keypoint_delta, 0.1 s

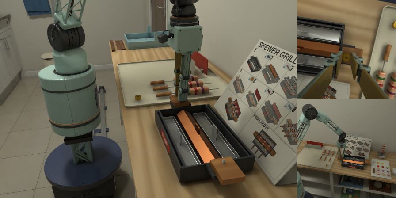R 106 378 790, -1 100 0, -20 0 98, 26. Base. Camera 482, -1 45 89, 100 3 0

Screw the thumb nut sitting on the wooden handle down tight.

R500500500490500525514500475 B500500500
